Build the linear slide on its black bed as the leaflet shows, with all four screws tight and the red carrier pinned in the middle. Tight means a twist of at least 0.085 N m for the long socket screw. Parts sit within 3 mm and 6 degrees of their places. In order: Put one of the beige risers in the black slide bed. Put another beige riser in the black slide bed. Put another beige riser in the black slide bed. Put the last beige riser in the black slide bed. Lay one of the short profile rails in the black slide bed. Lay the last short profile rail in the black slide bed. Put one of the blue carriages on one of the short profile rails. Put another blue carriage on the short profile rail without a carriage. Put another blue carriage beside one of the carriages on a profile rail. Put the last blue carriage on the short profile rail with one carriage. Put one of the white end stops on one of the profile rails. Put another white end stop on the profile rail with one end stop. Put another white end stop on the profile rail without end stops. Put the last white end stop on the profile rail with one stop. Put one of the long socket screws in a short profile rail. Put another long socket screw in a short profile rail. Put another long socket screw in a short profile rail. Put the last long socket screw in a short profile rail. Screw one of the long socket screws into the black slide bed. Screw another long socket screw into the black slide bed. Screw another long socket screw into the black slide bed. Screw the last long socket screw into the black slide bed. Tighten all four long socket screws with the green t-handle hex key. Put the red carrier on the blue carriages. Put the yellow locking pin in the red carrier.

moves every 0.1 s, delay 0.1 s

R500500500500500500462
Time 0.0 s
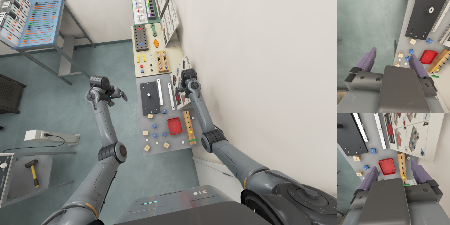C572 R528688350500600500599500517094e554640264 L415678332500600500599500517094e438637248 E490572

R498498495502498500500
R495496487505495500500
R491494476507492500500
R488491468510490501500
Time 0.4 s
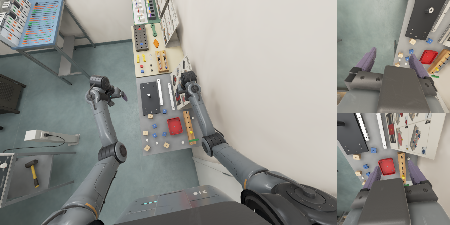C572 R525687345500600507597499524063e556644256 L415678332500600500599500517094e438637248 E490572

R488490467511489501500
R489491471509490500500
R491493479507493499500
R494496486505495499500
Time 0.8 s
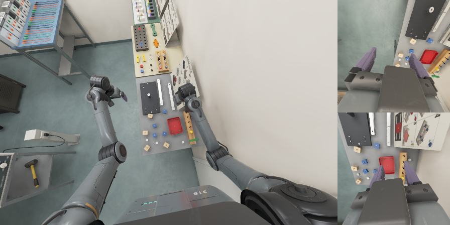C572 R520682332498598521593494537056e562650242 L415678332500600500599500517094e438637248 E490572

R497498492502497500500
R499499497
hold
R500500500500500500500
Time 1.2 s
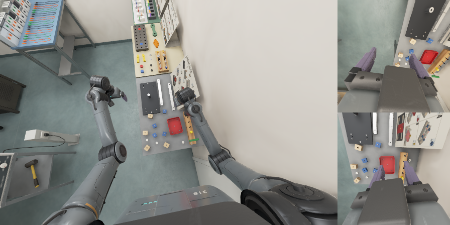C572 R520682330497597523592493539056e564650240 L415678332500600500599500517094e438637248 E490572

hold
R501500500
R502500500 B500500501
R502500500
R503500501500501500500 B499501502
